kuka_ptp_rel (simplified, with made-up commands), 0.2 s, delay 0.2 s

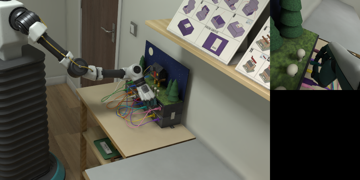R joints 28 38 48 -6 -68 103, 443 -699 101, 30 -11 -95, -35 -94 0, 0, tips 15 37 105, 18 56 108, 7 45 63, -10 43 56, -22 41 51. Torso joints 424. Base. Camera -862 -1685 1067, 67 58 -47, 68 -73 8

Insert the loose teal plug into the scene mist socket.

PTP_REL {A1 -0.19, A2 0.07, A3 0.28, A4 0.13, A5 -0.11, A6 0.03}
